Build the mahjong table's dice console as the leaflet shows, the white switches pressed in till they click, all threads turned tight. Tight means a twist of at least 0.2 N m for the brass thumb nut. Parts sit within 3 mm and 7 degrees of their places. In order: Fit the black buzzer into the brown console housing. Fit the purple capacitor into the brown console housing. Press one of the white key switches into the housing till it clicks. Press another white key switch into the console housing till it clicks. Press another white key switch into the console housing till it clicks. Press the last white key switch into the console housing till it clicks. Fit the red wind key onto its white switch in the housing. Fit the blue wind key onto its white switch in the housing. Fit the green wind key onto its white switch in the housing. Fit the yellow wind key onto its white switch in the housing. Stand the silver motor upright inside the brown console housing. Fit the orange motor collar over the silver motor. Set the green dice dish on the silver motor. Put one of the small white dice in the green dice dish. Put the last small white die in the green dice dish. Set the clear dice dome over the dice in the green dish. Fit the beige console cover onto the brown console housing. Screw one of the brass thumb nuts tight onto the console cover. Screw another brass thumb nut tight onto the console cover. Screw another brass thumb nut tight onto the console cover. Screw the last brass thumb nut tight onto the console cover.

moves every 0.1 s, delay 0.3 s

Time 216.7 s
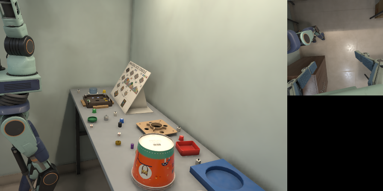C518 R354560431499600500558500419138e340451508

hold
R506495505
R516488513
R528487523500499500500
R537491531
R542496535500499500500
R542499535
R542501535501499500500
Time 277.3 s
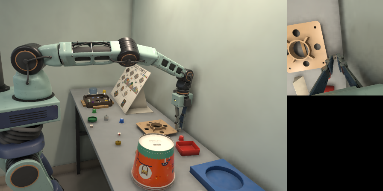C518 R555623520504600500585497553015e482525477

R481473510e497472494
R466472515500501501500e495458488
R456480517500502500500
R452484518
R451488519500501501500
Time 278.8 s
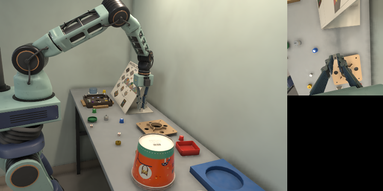C518 R498606545500600500587500549015e466485482

R458499532
R459499534e488502525
R460500535500501501500
R462500537
R464501537501501500500
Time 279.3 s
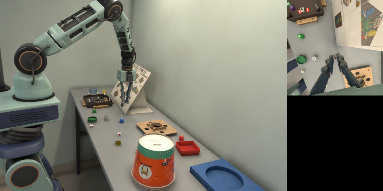C518 R472605563500600499588500547015e458483495

R465502538501501500500
R466502539501501500500
R466502541500501500500
R468503541500502500500
R469504541e483522530
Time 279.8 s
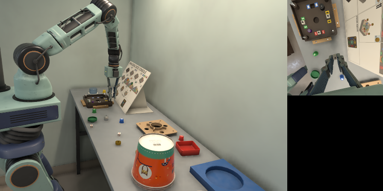C518 R452605583500600500589500545015e449488511

R469505542501501500500e482524529
R470506543501501500500e478526530
R471506544501501500500e474530531
R472509543501501500500e472534530
R474513540501501499500e470538528
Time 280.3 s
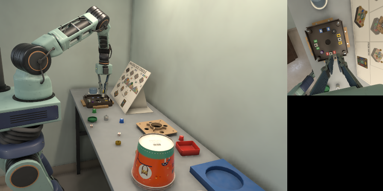C518 R435607606500600499590501543015e438500527

R480517531501501499500
R490520516
R498515506
R501507501
R500501500
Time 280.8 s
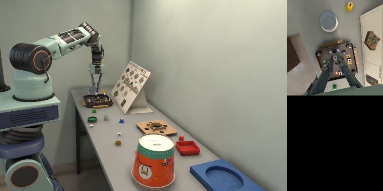C518 R422615623500600499591500541015e424519540

hold
hold
hold
hold
hold
R500501501
